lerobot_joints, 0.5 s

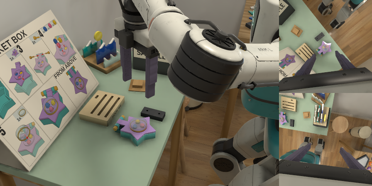R joints 140 50 -92 114 -44 108 -109, 292 -207 325, 0 0 -100, 0 -100 0, 128. L joints 120 54 -103 112 110 -94 -66, 406 240 179, 0 0 -100, -84 55 0, 85. Torso joints 288. Base. Camera 196 850 630, 26 -76 -60, -95 -32 -1
{"right_j1.pos": 140.3, "right_j2.pos": 50.4, "right_j3.pos": -92.4, "right_j4.pos": 114.2, "right_j5.pos": -44.3, "right_j6.pos": 108.3, "right_j7.pos": -109.1, "right_grip.pos": 100, "left_j1.pos": 119.9, "left_j2.pos": 53.5, "left_j3.pos": -103.0, "left_j4.pos": 111.5, "left_j5.pos": 110.1, "left_j6.pos": -94.2, "left_j7.pos": -66.4, "left_grip.pos": 67, "t1.pos": 288.1, "forward.pos": 0.0, "left.pos": 0.0, "turn_left.pos": 0.0}

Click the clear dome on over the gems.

{"right_j1.pos": 140.3, "right_j2.pos": 50.4, "right_j3.pos": -92.4, "right_j4.pos": 114.2, "right_j5.pos": -44.3, "right_j6.pos": 108.2, "right_j7.pos": -109.1, "right_grip.pos": 100, "left_j1.pos": 120.2, "left_j2.pos": 53.3, "left_j3.pos": -102.5, "left_j4.pos": 110.9, "left_j5.pos": 110.7, "left_j6.pos": -95.1, "left_j7.pos": -66.5, "left_grip.pos": 67, "t1.pos": 288.1, "forward.pos": -0.2, "left.pos": 0.0, "turn_left.pos": 0.0}
